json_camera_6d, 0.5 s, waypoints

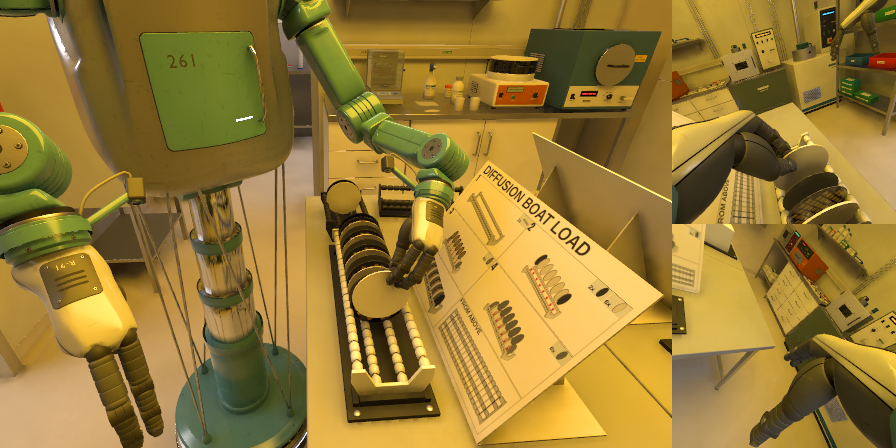R -200 151 346, -1 87 50, 64 39 -66, 96, tips 15 -12 123, 21 106 124, 4 106 125. L 95 86 591, -46 83 33, -11 -42 90, 0, tips 16 -42 124, 21 -54 125, 4 -54 125. Base. Camera 517, 1 -87 -50
{"right": {"position": [-0.200, 0.151, 0.346], "rotation": [0.768, -0.312, 0.559, 0.640, 0.385, -0.665], "gripper": 0.096, "thumb": [0.015, -0.012, 0.123], "index": [0.021, 0.106, 0.124], "middle": [0.004, 0.106, 0.125]}, "left": {"position": [0.095, 0.086, 0.591], "rotation": [-0.883, -0.373, -0.285, -0.112, -0.424, 0.899], "gripper": 0.000, "thumb": [0.016, -0.042, 0.124], "index": [0.021, -0.054, 0.125], "middle": [0.004, -0.054, 0.125]}, "base": [0.000, 0.000, 0.000]}

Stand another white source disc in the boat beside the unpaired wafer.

{"right": {"position": [-0.200, 0.151, 0.346], "rotation": [0.769, -0.312, 0.559, 0.640, 0.385, -0.665], "gripper": 0.096, "thumb": [0.015, -0.012, 0.123], "index": [0.021, 0.106, 0.124], "middle": [0.004, 0.106, 0.125]}, "left": {"position": [0.094, 0.096, 0.598], "rotation": [-0.886, -0.378, -0.269, -0.086, -0.435, 0.896], "gripper": 0.000, "thumb": [0.017, -0.051, 0.121], "index": [0.020, -0.048, 0.122], "middle": [0.004, -0.051, 0.124]}, "base": [0.000, 0.000, 0.000]}
